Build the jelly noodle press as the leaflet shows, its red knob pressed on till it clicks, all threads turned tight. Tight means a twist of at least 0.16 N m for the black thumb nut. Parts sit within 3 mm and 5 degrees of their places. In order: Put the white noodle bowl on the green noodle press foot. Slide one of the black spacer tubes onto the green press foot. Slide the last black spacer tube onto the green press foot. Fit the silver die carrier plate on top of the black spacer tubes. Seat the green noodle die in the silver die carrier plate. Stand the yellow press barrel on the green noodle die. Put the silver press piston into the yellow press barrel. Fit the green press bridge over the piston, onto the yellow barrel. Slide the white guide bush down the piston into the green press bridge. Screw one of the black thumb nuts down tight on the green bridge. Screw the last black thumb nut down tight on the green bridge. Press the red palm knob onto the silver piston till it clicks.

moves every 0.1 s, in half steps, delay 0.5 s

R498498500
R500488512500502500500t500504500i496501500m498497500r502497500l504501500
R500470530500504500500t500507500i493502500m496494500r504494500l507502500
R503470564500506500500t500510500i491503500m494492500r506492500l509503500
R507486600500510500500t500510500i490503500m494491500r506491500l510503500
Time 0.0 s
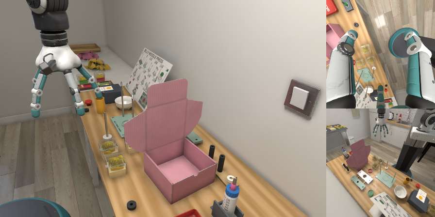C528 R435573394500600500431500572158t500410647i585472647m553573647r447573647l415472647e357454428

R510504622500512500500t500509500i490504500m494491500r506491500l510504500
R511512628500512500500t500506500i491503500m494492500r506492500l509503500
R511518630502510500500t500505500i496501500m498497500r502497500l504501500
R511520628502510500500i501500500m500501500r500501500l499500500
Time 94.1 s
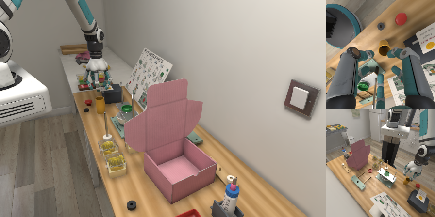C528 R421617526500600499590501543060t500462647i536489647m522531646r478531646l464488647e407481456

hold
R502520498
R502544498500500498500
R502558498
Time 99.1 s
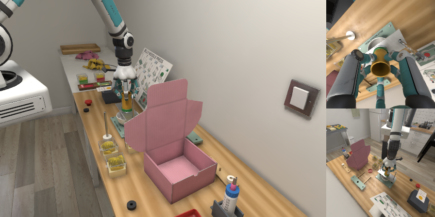C528 R461615495501600500590499544041t500472646i527491646m517523646r483523646l473491646e426472441

hold
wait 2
Rt500508497i490504496m492491495r508490495l510504496
Rt500503499i496502498m497496498r503496498l504502498
Rt500499500i500499500m501500500r500501500l500499500
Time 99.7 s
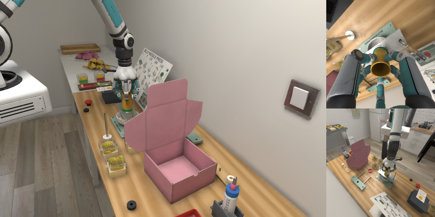C528 R461615495501600500590499544041t500472646i527491645m517523646r483523646l473491646e426473441

hold
Rt500499500i501500500m500501500r500501500l499500500
Rt500499500i501500500m500501500r499500500l499500500
Rt500498500i502500500m501502500r499502500l498500500
Rt500496500i504499500m503504500r497504500l496499500
Rm502503500r498503500
Rt500497500i503499500l497499500
Rt500497500i503499500m501501500r499501500l497499500
R499488496i502499501
R499474496t500498501m501501501r499501501
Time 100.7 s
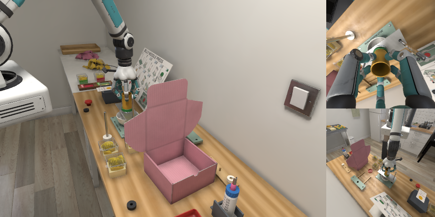C528 R461615495501600500590499544046t500470646i529491646m518525646r481525646l471491646e426473441

R500462498
R500458498
R499470496l500500501
hold
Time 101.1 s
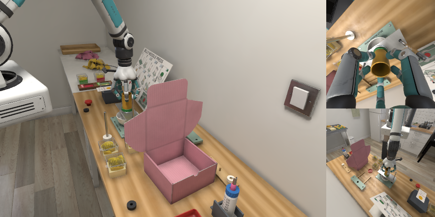C528 R461615495501600500590499544054t500465646i533489646m521528646r479528646l467489646e426472441

R500498498
hold
R499496496t500502500i499501500m499499500r501499500l502500500
R494480485t500505500i495502500m497496500r503496500l505501500
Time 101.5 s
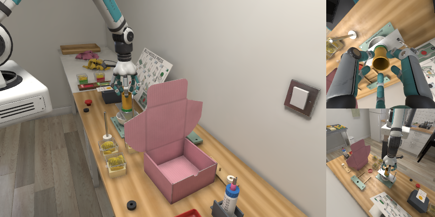C528 R461609495501600500590499544057t500463647i534489647m521529647r479529647l466489646e424469438

R483462468t500508500i492503500m495493500r505493500l508502500
R464462436500500502500t500510500i490503500m493491500r507491500l510503500
R445476403t500511500i489503500m493491500r507491500l511504500
R437496386t500504499i494502498m496495498r504495498l506502498
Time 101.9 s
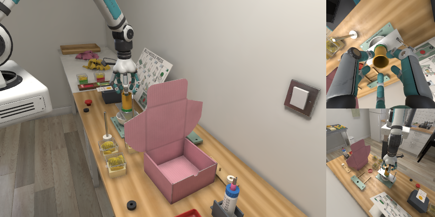C528 R461607495501600500590499544057t500463647i534489647m521529647r479529647l465489647e424469438

R435514388i499500499m499498499r501498499l502501499
R451532416t500502500i498501500m499498500r501498500l502501500
R473542451498502502500t500505499i495502499m497496499r503496499l505502499
R491532477t500509497i489504495m493491495r507491495l511504495
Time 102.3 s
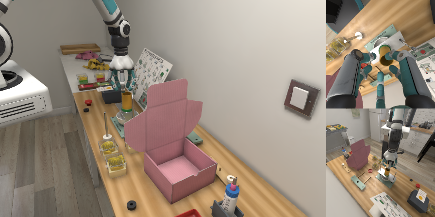C528 R457602489501600500590499544043t500471647i528491647m517524647r483524647l472491647e420462431

Rt500501500i499500500m499499500r501499500l501500500
R499500496
Rm503504503r497504503
R499500496
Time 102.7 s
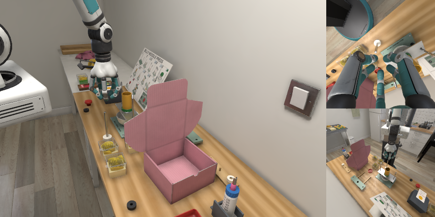C528 R444604467500600500590499544031t500476646i523493646m514519646r486519646l478493646e414455421

R500516498
R499540496502500498500
R499554496
R500558498
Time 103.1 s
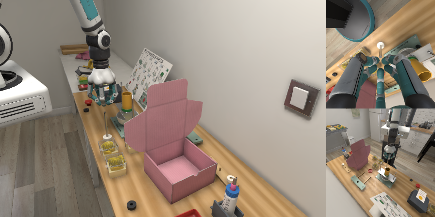C528 R442609465499600500590501543021t500480646i518494645m511515645r489515645l483494645e416457423

R500548498
R499532496
R499514496
R500504498
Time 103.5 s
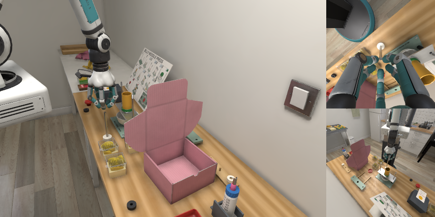C528 R442613464500600500590500544025t500479646i520493646m512517646r488517647l480493646e418459427

hold
hold
Rt500501500m500499500r500499500
R499498496t500504500i496501500m498496500r503496500l504501500
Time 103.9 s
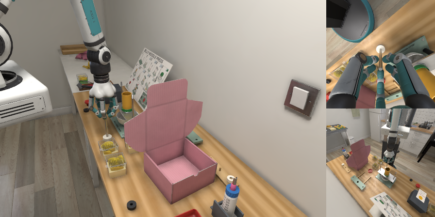C528 R442623464500600500590500544025t500479646i520493646m512517647r488517647l480493646e423465434

Rm497496500
Rt500504500m497496500r503496500l504502500
Rt500504500i496502500m497496500r503496500l505502500
Rt500504500i496502500m497496500r503496500
Rt500504500i496502500m497496500r503496500l505502500
Rt500505500i495501500m496495500r503495500l505502500
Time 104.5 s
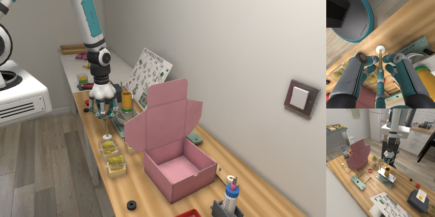C528 R442624464500600500590500543024t500480646i520494646m512516647r488516647l481493646e423466435

Rt500505500i495501500m496495500r504495500l505502500
Rt500501500i495502500m498497500r504495501l506502500
Rt500499499i494502499m499499498r501499498l502500499
Rt500505497i495502496m495493495r505493495l506502496
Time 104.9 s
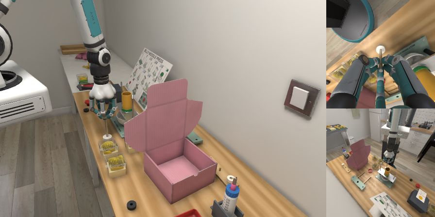C528 R442624464500600500590500543013t500485646i515495647m508511647r492511647l486495647e423466435

Rt500509496i491503494m492490493r507490492l510503493
Rt500511495i487504491m490487491r510487490l515505491
hold
R500480498
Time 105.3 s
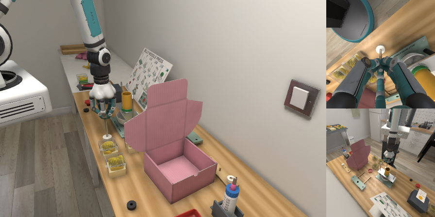C528 R442624464500600500590499543007t500488648i512496648m507509649r494509649l489497648e423466434

R500454498l513505492
R502424500
R504400501
R510388511
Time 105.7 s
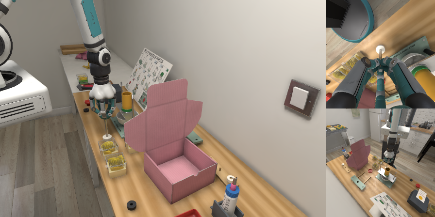C528 R442624464500600500590500544005t500489647i511497647m506508648r494508648l490497647e423466435

R515388522
R524394539
R532402552500498502500
R542414565
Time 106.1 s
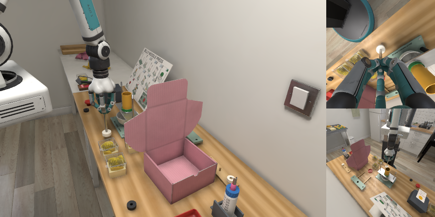C528 R442615465501600500590499544005t500489647i510497647m506508647r494508648l490497647e419460428

R547424574
R550436580
R550448580
R539478561m492488492r508487491
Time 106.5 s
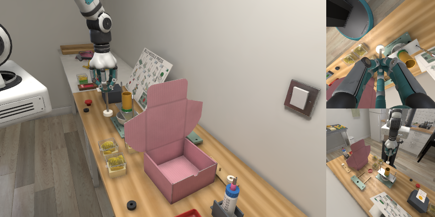C528 R445592470501600500590499543005t500489647i510497647m506508647r494508648l490497647e410451414

R526508537
R512514514
hold
R499498496
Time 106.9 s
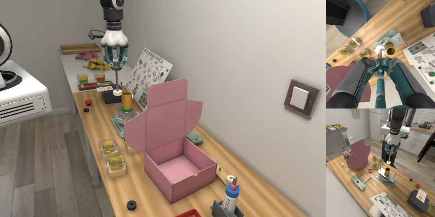C528 R455575485500600500590500544005t500489647i510497647m506508647r494508648l490497647e411452416

hold
R500500498
R500514498500498498500
R499528496
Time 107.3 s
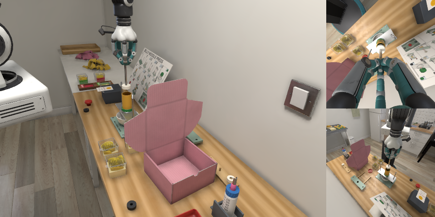C528 R461574495500600500590500544005t500489647i510497647m506508648r494508648l490497647e415456423

R497532496498500498500
R499528496
R500528498
R499532496
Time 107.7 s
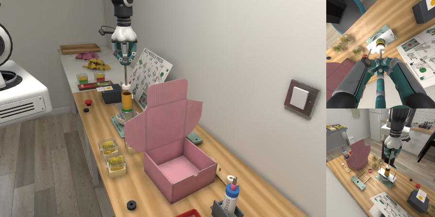C528 R461575495500600500590500544005t500489647i510497647m506508648r494508648l490497647e415456423

R499550496
R499568496
R501570496
R501556496502500500500
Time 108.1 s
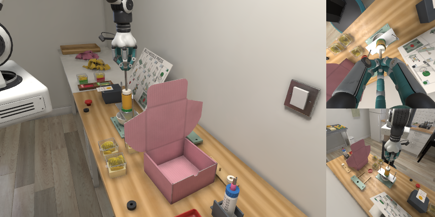C528 R461581495501600499589500545005t500489647i510497647m506508648r494508648l490497647e417458426

R499538496
R499522496
R500510498
hold
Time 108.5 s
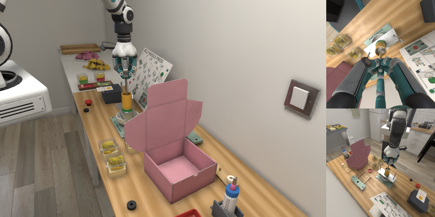C528 R461592495501600499589500545005t500489647i510497647m506508648r494508648l490497647e420462431

hold
Rt500506497i492502496m495493496r505492495l509503495
R499498496t500501499i499500499m499499499r501499499l502500499
Rt500499500i501500500m500501500r500501500l499500500
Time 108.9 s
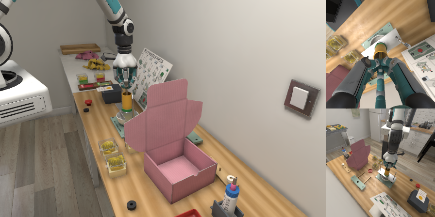C528 R461602495501600499589499545004t500489647i510497647m506508648r494508648l490497647e423466435

R500498498
R500496498t500499500i501500500m500500499r499500500l499500500
R500492498t500499500m501501500r499501500
R499478496t500496499i504499499m503503499r497503499l496499499
R499462496t500492499i507498499m505507499r495507498l493498499
R499450496t500494500i505498500m504506499r496506499l494498499
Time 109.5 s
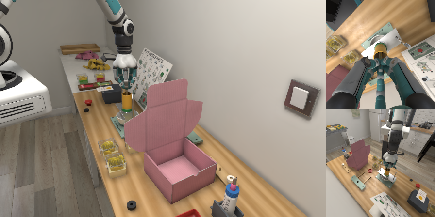C528 R461602495501600500589499545007t500488647i512496647m507509648r494509648l489496648e423466435

R500450498t500497500m503504500r497504500
R500468498m501501500
hold
hold
